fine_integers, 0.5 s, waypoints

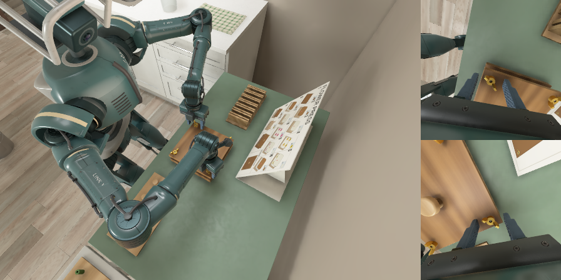R 424 -165 911, 0 0 -100, 80 -60 0, 54. L 343 47 912, 0 0 -100, 95 -30 0, 54. Base. Camera 478 -495 1680, -7 52 -85, 99 12 -1
42439,-16467,91147,-28066,-14024,-43,5425,34297,4704,91213,25334,18574,-91,5420,0,0,0

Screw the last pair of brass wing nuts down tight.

42438,-16453,91168,-28074,-14027,-33,1134,34287,4721,91211,25374,18518,-94,1072,9,4,0
